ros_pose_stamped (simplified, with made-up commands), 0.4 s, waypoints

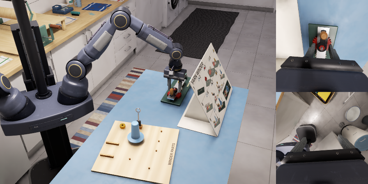R 375 -424 1169, 0 0 -100, 0 -100 0, 110. L 272 650 921, 0 0 -100, -76 -65 0, 46. Base. Camera 1341 -19 1768, -76 32 -57, 41 91 -4
right_pose: {position: {x: 0.3747, y: -0.4238, z: 1.1688}, orientation: {x: 1.000, y: 0.000, z: -0.001, w: 0.000}}
right_gripper: {position: 0.1100}
left_pose: {position: {x: 0.2718, y: 0.6497, z: 0.9213}, orientation: {x: -0.909, y: 0.416, z: -0.001, w: 0.001}}
left_gripper: {position: 0.0461}
base: {forward: 0.0000, left: 0.0000, turn_left: 0.000}

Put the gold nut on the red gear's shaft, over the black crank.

right_pose: {position: {x: 0.3745, y: -0.4238, z: 1.1689}, orientation: {x: 1.000, y: 0.000, z: 0.000, w: 0.000}}
left_pose: {position: {x: 0.2773, y: 0.6338, z: 0.9700}, orientation: {x: -0.927, y: 0.375, z: 0.000, w: 0.000}}
